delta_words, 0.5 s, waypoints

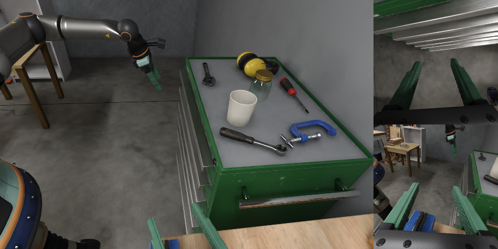R 4 353 175, -38 24 89, 92 0 39, 64. L -81 452 769, 38 90 22, 13 19 -97, 56. Camera 1430, 4 65 76, 100 -6 0

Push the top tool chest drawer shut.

done
